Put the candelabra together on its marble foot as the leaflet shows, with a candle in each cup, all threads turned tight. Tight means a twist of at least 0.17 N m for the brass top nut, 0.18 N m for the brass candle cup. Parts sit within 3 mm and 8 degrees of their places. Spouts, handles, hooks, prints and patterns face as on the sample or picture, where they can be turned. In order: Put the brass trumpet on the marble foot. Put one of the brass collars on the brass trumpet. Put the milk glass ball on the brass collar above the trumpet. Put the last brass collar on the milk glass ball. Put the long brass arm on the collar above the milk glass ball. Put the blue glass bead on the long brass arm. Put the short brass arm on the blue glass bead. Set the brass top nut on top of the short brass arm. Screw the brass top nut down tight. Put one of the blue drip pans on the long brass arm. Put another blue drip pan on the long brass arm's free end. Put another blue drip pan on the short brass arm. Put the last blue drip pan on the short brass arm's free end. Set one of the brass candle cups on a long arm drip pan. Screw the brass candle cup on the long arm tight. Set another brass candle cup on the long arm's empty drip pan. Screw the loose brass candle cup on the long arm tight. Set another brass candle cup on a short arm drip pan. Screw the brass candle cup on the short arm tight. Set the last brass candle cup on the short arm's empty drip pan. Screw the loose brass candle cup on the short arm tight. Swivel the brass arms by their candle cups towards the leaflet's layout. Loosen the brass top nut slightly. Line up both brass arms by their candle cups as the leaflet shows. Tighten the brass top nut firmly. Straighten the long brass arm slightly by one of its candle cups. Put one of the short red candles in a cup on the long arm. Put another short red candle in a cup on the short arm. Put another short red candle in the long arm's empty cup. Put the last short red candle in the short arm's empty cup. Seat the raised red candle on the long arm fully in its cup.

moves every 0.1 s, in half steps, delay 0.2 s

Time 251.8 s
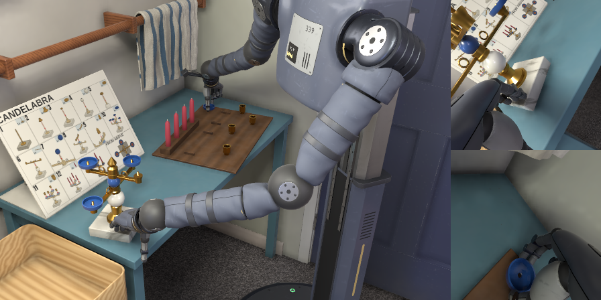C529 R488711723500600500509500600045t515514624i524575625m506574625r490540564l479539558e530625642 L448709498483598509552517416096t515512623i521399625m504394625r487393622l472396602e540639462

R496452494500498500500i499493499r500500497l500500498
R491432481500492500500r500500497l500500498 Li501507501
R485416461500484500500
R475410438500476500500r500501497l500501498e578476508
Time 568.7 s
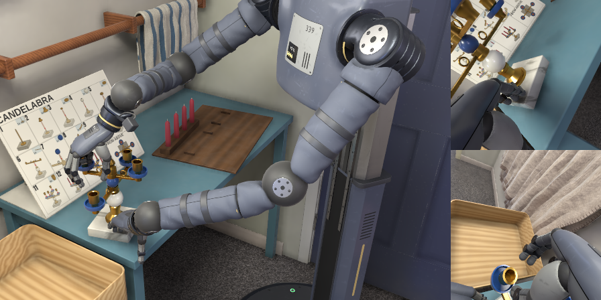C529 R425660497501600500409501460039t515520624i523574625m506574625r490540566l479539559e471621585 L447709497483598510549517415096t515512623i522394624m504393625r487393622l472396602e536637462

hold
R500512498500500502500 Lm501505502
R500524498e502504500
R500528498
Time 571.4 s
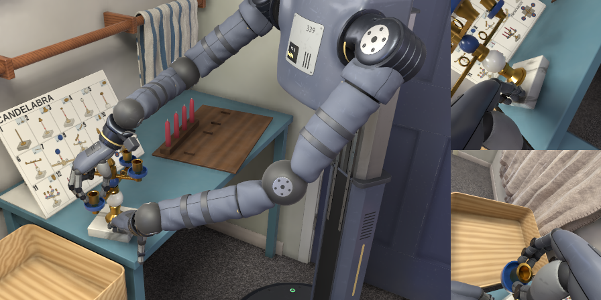C529 R425671496500600500408500460026t515525624i523565625m506567625r490540566l479539559e474624583 L447709497482598511549518415096t515512623i521394624m504393624r487393622l472396602e536637463

R496502500i500500499m500495500 Li500503501m500505503
R496502502500502500500t501511497i499494498m500496498r500500499l500500499
R494502502t502524493i498489496m499492496r500500497l500500497 L504518498i499504502
R494502502500502500500t502525493i498488497m499492496 Li499505502
R492502501500504500500t502522494i499489497r500500497l501500497 Li500504501
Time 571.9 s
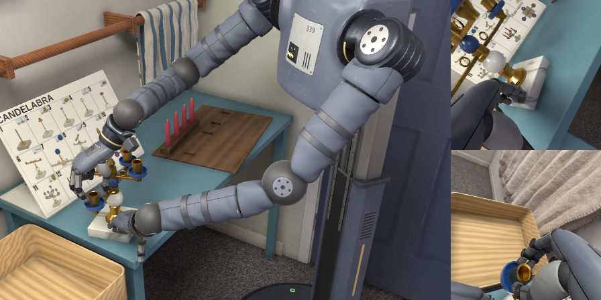C529 R425671496499600500408500461023t515526624i524563625m507563625r490540566l479539559e474624583 L447709497482598511549519415096t515512623i521396624m504394625r487393622l472396602e536637463

R492502501500504500500t502524492i499488496m500491496r500500497l501501498
R490502501500504500500t502527490i498487495m500490495l501501498
R490502501500504500500t503530488i497485495m500488495r500500497l500500498 Li500503501
R490502503500504500500i497486495m499489495l500500498 Li500504501
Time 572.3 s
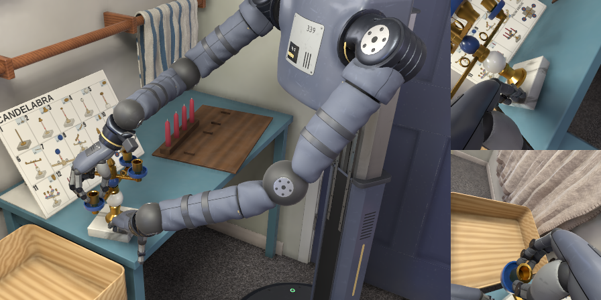C529 R425671496499600500407500463020t515527624i524562625m506563625r490540562l479539556e474624582 L447709497481598511549519415096t515512623i520397625m504394626r487393622l472396602e536637463

R488502503500504500500i498486495r500501497l500500498 Li500506501m501504501
Rl500501498
hold
Rr499501499l500501499 Li501506502
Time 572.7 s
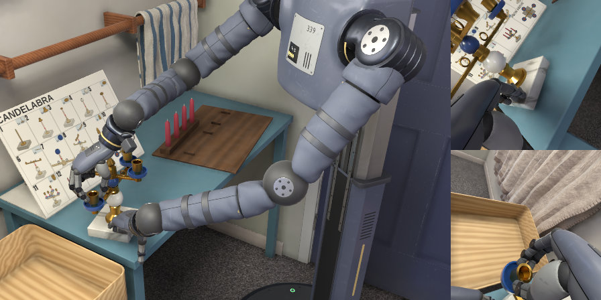C529 R425671496500600500406500466019t515528624i523561625m506562624r490540559l479540553e474625582 L447709497481598511549519415096t515512623i520398625m504394626r487393622l472396602e536637463

Li501507502
Li500508502m501503501
Rr500501499 Li500509502
R488502503500502500500
Li500509502
R488502503502504500500 Li500509502m501502501
R486502505
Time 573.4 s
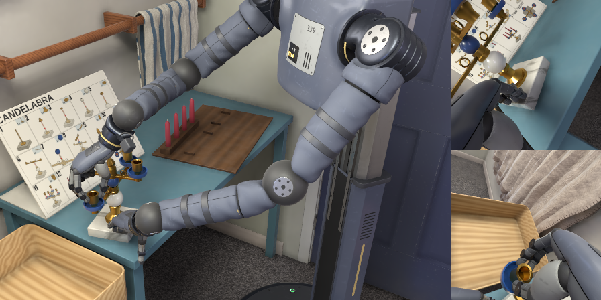C529 R424671496500600500406500466019t516527624i524561625m506562624r490542556l478541551e474625582 L447709497482598511549519415096t515512623i521399625m504395625r487393622l472396602e536637463

hold
R486502505500502502500
hold
Li501511502m501502500
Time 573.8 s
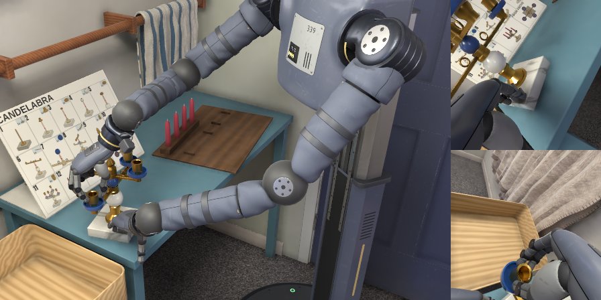C529 R424671497500600500405500468019t516527624i524561625m506562624r490542556l478541551e474624581 L447709497482598511549519415096t515512623i521399625m504394626r487393622l472396602e536637463

Lm501501500
Li501509502
R488502505500502500500
R486502505
R486502505500504500500
R486500505t502531488m500491496r500501499
R484502505502504502500 Li501511503
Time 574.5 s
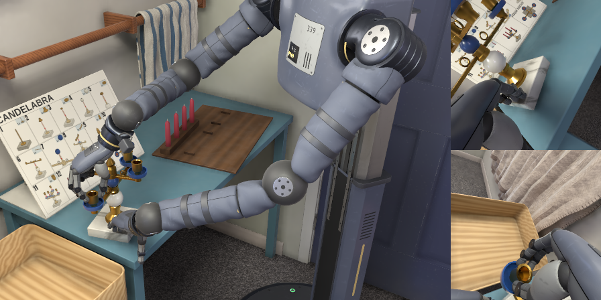C529 R424671497500600500405500468019t516527624i524560625m506561624r490542556l478541551e474625581 L447709497482598511549519415096t515512623i521399625m504394625r487393622l472396602e536637463

Lm502501501
Li501510502
Li501509502
Li501508501m501500500
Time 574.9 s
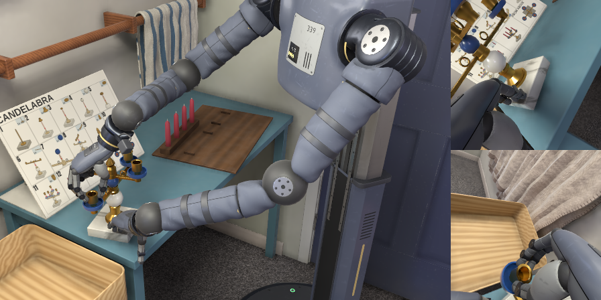C529 R424671496500600500405500470019t515526624i524560625m506561624r490543556l478541551e474625580 L447709497482598511549519415096t515512623i521399626m504394625r487393622l472396602e536637463

Li501507501
hold
R485500507500502500500
R483502507500504500500 Li501509502
R481502507500506502500
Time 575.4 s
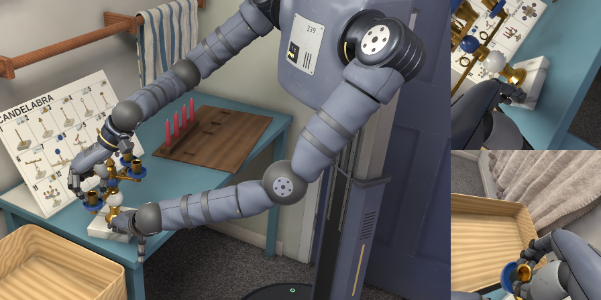C529 R424671496500600500405500470019t515526624i524560625m506561624r490543556l478541551e474625580 L447709497482598511549519415096t515512623i521399625m504394625r487393622l472396602e536637463

Li501510503
R483502507502504502500
R481502509
R483502509500504500500 Li501510502
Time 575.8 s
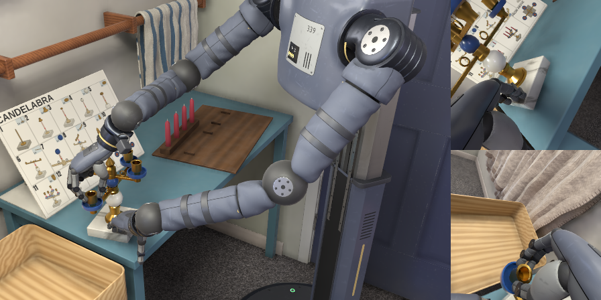C529 R423671497500600500404500472019t515526624i524560625m506561624r490543556l478541551e474625580 L446709497482598511550519415096t515512623i521398625m504393625r487393622l472396602e536637463

Li502509502
hold
Li502508502
R485502507502500502500t502524492i498491497m500494498 Lm501502501
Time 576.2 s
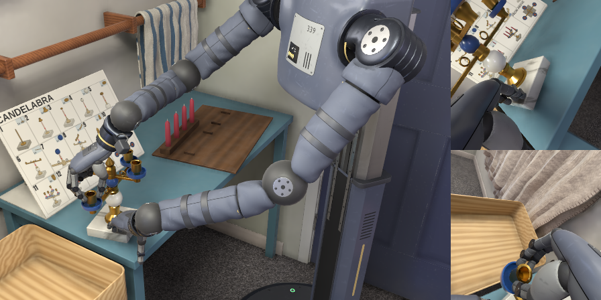C529 R423671497501600500404501474019t515526624i524560625m506561624r490543556l478541551e474625580 L446709497482598511550519415096t515512623i520399626m504393625r487393622l472396602e536637463

R490502505502496502500t500508498i499497499m500498499 L504514500
R494502504500492502500t500499500i500501500m500501500 L504510500i503508502
R498502504500490500500t500498500i500502500m500502500 L504508498
R502502504502490500500t500498500i500504500m500504500 L506506498m501501500
R504500500t499498500i500504500m500505500
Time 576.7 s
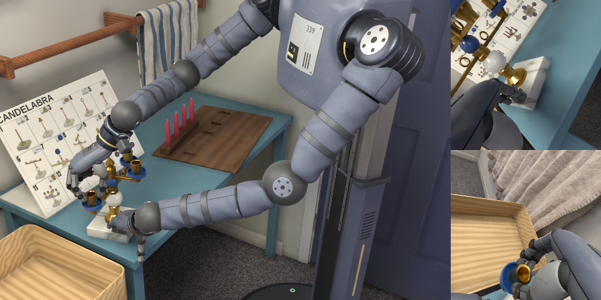C529 R423671497500600500404500470022t515524624i524561625m507562624r490543556l478541551e474625580 L446709497482598511550518415096t515512623i520399626m504394626r487393622l472396602e536637462

R504498496500496500500t499494500i500511500m500509501r500498504l500499502 Li502506501
Rt500497500m500508501r500499504l500498505
R500496500r500498507l500499504 Lm499500500
R500488500 Li502507502
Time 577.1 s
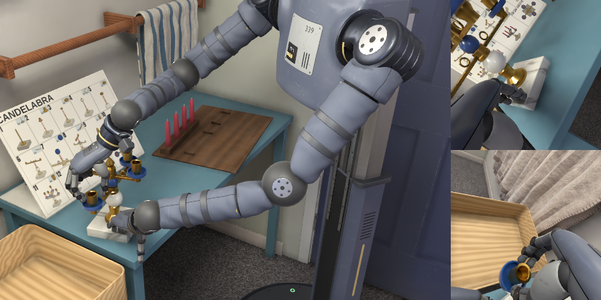C529 R423671497500600501406500465035t515519624i524570625m507570625r490542558l478541553e474624582 L446709497483598510550517415096t515512623i521400626m505394626r487393622l472396602e536637462

R500478500t500501500r500500503l500500502e492490505 Li501508502
R500470500r500500502e488486505 Lm500500499
R500466500r500500502 Li501507501
R500478500r500500502l501500502 Li502506501m500499500
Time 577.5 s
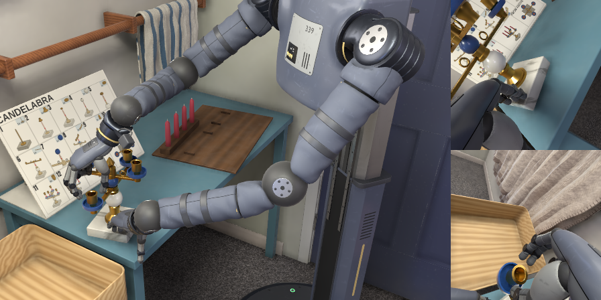C529 R424668497500600500406500465039t515519624i524574625m507573625r490540563l478540556e473623582 L446709497483598510550517415096t515512623i521400626m504394626r487393622l472396602e536637462

R500492500 Li502507501
Rr500500501
Rm500501500l500499501
Li501508502
Li501509502
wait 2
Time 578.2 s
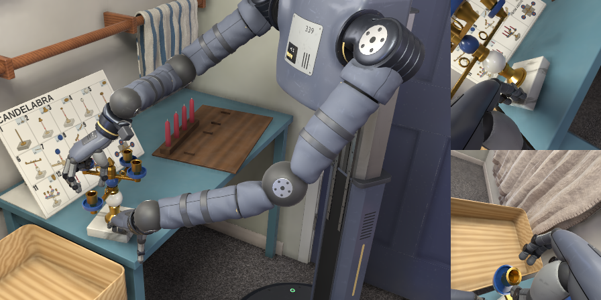C529 R424663497500600501406500465039t515520624i524574625m507574625r490540566l478539559e472622582 L446709497483598510550517415096t515512623i521400625m504393625r487393622l472396602e536637462

R502500498
hold
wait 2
R502488504498500500500t500502500i499500500m500499500 L504498498
R503472514494504500500t500509499i499496500m499496499r500500498l501501499 L506488496
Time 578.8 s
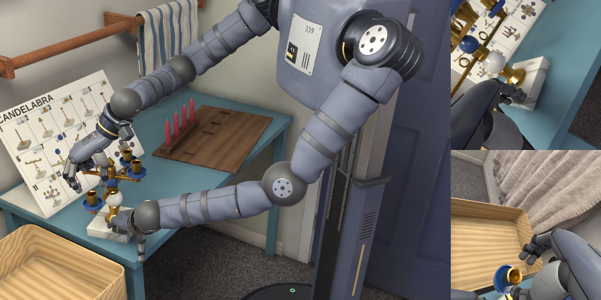C529 R424663497500600500406500465039t515520624i524574625m507574625r490540566l478539559e472622582 L446709497483598510550517415096t515512623i521400626m504393625r487393622l472396602e536637462

R513462541486514497500t500503500i500499500m500499500r499500500l501500500 L509474489
R525458570477524492500t500510498i500495499m500495499r500500498l500500499 L516462481i500497500
R534464599467532491500t500497501i500500501m500500501r500500501l500500501 L531458458500498500500i499489498
R541474620460540493500i500500501 L549454434500496500500i499488497
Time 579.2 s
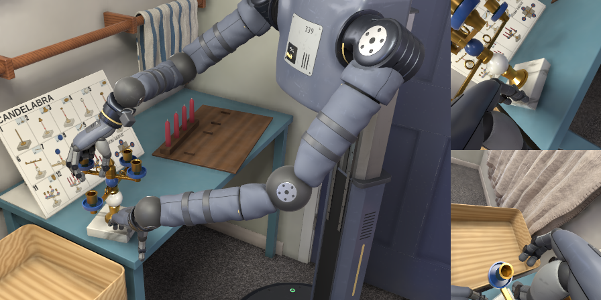C529 R426657502501600492404499472032t515525624i524572625m506572625r490540565l479539559e472622588 L448705495484598509549516414096t515512623i522408627m504393625r487393622l472396602e539638459

R546486628456544497500e578500651 L565450417500490498500i499492498
R546492626456544499500t500498500 L571448413500482498500i500496499
R545496618460540503500e589460639 L570446423498472498500
R542500608463536505500e587444623 L567444437498466496500
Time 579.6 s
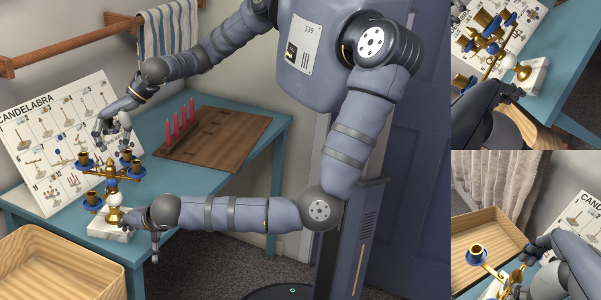C529 R435652527498592462400499503033t515523625i524571626m506571625r490540566l479539560e485624616 L459694480484598507554515417096t515512623i521395624m504393625r487393622l472396602e552640446

R539504595465532505500e583440599 L558444446500464494500
R534506583471528508500e574444576 L552448456500464494500
R530508577475526508500 L547452462498464494500
R530508575477526508500 L545452461500462494500
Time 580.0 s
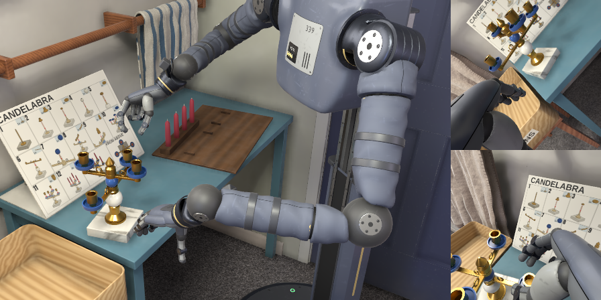C529 R442651547483580442404499527034t515523624i524571626m506572625r490540566l479539560e504613644 L472683468485599503572513432096t515512623i521395624m504393625r487393622l472396602e572639435

R532508573477524508500 L547452464500462494500
R532510573479522508500 L549452464500462494500
R532512577479524510500e636512507 L549450462500462494500
R537514591477528514500e678526484 L558440454500454494500
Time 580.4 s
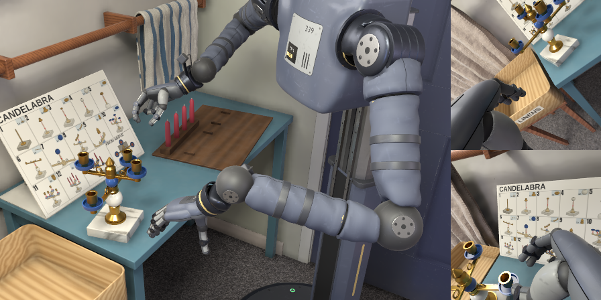C529 R448651563466567433410499544034t515523624i524571626m506572625r490540566l479539560e521604655 L483672459489599499589510455096t515512623i521395624m504393625r487393622l472396602e586638431

R544516608477530516500 L568428447503446492500
R547518612481528517500 L572426445505444492500
R544518606483524517500 L568430447503446492500
R540520599483522517500 L560438449502450494500
